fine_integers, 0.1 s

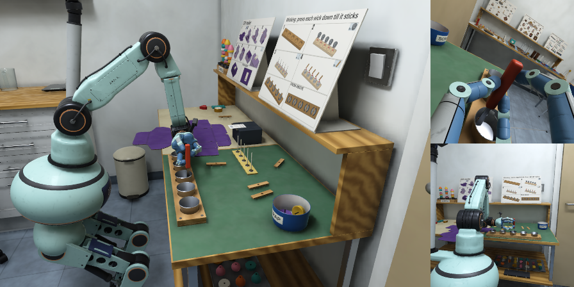R 341 -193 112, 0 -100 3, -100 0 0, 28, tips 0 -11 147, 23 15 148, -23 16 148. Base. Camera 249 -1063 503, 19 91 -38, 98 -21 -1
34097,-19252,11171,11844,-11912,12256,2771,0,-1069,14662,2292,1470,14815,-2262,1588,14817,0,0,0

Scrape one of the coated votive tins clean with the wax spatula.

33892,-17148,11174,11843,-11905,12312,1284,0,759,13508,1605,56,14351,-1827,80,14450,0,17,0
